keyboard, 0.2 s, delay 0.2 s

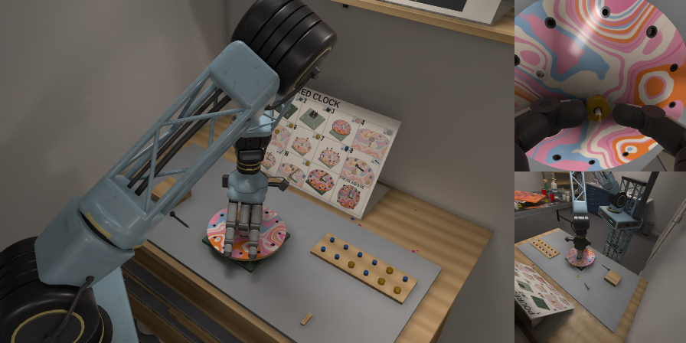R -9 858 911, -2 99 -13, -11 -13 -98, 23, tips 0 -25 158, 30 125 157, 0 22 160, -30 121 160. Camera 1778, 1 59 80, 100 -2 0

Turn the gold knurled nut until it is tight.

> x20 thumb 0 4 -1 index 0 -4 2 middle 0 -2 -1 ring 0 -3 3
